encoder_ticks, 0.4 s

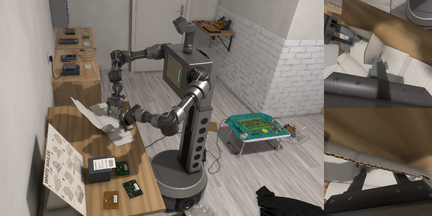R joints 76 27 -95 103 -63 -24 115, 530 -107 17, 25 24 -94, -70 72 0, 70. L joints 70 36 -89 102 -45 -4 -24, 513 77 43, 10 -63 -77, -12 76 -64, 0. Torso joints 743. Base. Camera 927 1504 1139, -37 -76 -53, -92 39 8
2916,2353,968,3214,1336,1776,3355,70,2842,2461,1041,3213,1536,2004,1775,0,743,0,0,2048

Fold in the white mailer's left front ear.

2907,2350,962,3200,1345,1776,3336,70,2841,2400,1045,3212,1527,1961,1817,0,742,0,0,2048
